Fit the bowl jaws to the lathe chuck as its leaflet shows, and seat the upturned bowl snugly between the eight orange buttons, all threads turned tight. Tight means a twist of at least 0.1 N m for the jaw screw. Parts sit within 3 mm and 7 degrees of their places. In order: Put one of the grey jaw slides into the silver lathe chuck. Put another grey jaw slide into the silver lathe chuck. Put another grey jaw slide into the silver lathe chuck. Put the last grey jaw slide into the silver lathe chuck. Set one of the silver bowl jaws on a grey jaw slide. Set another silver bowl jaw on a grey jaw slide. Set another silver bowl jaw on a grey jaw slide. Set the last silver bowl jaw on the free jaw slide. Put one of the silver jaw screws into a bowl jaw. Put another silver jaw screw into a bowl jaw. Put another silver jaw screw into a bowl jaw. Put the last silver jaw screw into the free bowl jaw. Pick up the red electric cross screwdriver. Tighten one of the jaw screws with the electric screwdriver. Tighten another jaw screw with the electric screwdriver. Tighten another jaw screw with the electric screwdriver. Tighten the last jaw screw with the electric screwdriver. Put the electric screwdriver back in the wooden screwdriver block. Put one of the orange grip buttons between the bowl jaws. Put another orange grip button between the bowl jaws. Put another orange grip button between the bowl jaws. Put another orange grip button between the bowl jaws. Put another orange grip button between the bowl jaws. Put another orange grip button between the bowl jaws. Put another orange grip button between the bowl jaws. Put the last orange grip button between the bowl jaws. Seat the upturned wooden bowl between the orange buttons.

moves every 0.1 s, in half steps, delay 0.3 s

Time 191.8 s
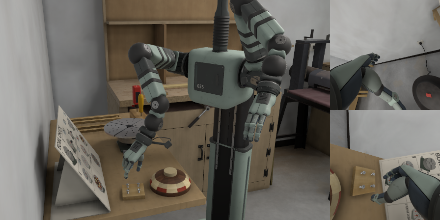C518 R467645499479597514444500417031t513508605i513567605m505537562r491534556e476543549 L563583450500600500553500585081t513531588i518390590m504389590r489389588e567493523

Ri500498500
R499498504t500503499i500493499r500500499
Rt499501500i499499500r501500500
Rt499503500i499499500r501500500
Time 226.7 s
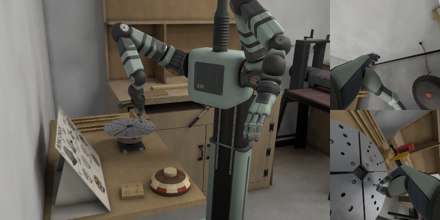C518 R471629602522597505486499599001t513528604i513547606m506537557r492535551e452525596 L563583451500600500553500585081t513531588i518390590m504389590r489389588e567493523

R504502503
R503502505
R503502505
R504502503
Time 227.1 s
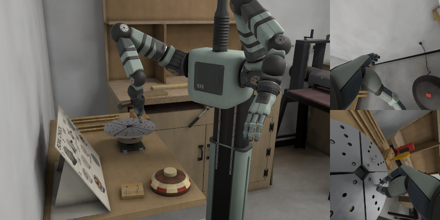C518 R471629601522597505486498599001t513528604i513547606m506537557r492535551e452525595 L563583451500600500553500585081t513531588i518390590m504389590r489389588e567493523

R504502503
R504502503
R504502503
hold
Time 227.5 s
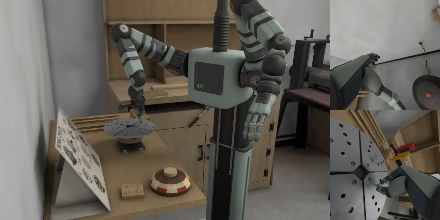C518 R471630602522597505486498599001t513528604i513547606m506537557r492535551e452526595 L563583451500600500553500585081t513531588i518390590m504389590r489389588e567493523

hold
hold
hold
R502496500
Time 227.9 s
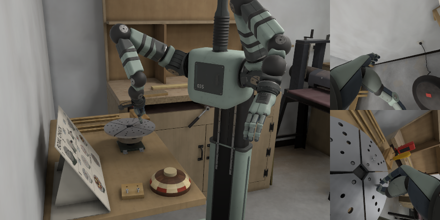C518 R472630602522597505486498599001t513528604i513547606m506537557r492535551e452526595 L563583451500600500553500585081t513531588i518390590m504389590r489389588e567493523

R500492498
R500488500
R502488500
R502492502502500500500
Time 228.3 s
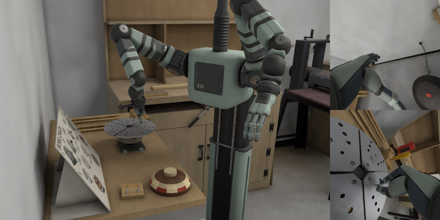C518 R472630602522597505486498599001t513528604i513547606m506537557r492535551e452526595 L563583451500600500553500585081t513531588i518390590m504389590r489389588e567493523

hold
R502500500
hold
hold
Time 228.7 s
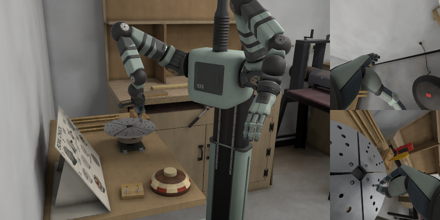C518 R471628602522597505486498599001t513528604i513547606m506537557r492535551e453524596 L563583451500600500553500585081t513531588i518390590m504389590r489389588e567493523

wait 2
R502502500500500502500
R500504498
R500502498500500502500
hold
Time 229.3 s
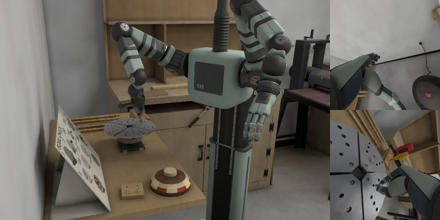C518 R471628602522597505486498599001t513528604i513547606m506537557r492535551e453524595 L563583451500600500553500585081t513531588i518390590m504389590r489389588e567493523

hold
hold
hold
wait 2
R504500503
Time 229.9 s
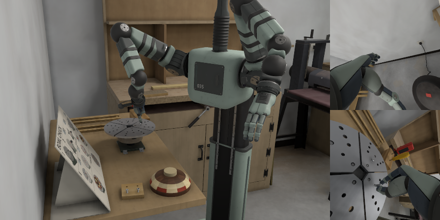C518 R471629602521598505486498599001t513528604i513547606m506537557r492535551e453525594 L563583451500600500553500585081t513531588i518390590m504389590r489389588e567493523

R505500505
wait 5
R502498502
hold
hold
hold
R500500500
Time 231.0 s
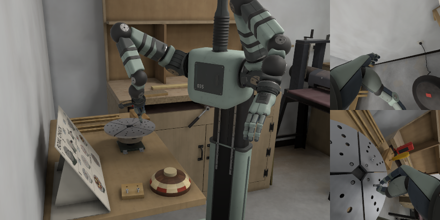C518 R471629602521598505486498599001t513528604i513547606m506537557r492535551e453525595 L563583451500600500553500585081t513531588i518390590m504389590r489389588e567493523

R498502498
hold
R502500502
R504502503
R505502503
R503502505
